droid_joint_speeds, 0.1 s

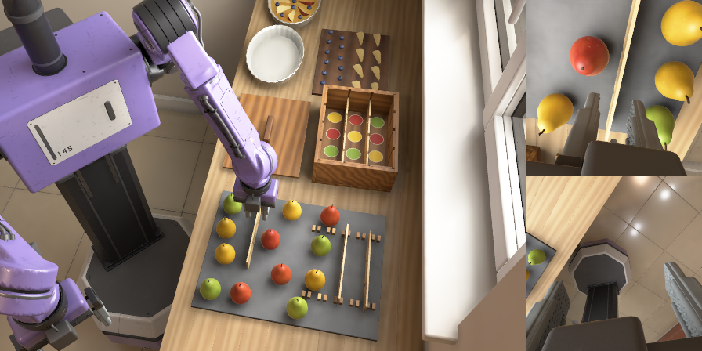R joints 154 4 11 75 21 -97 39, 553 -208 399, 0 0 -100, 0 -100 0, 94. L joints 148 -14 -5 124 39 -32 -63, 412 242 117, 0 1 -100, -73 -68 0, 29. Torso joints 811. Base. Camera 929 -111 1205, -45 33 -83, 60 80 -1

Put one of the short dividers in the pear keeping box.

[-0.01, 0.01, 0.00, -0.01, 0.00, 0.00, -0.01, 0.00, -0.01, 0.02, 0.01, 0.00, -0.05, 0.02, 0.03, 0.69, -0.001, 0.000, 0.000, 0.00]
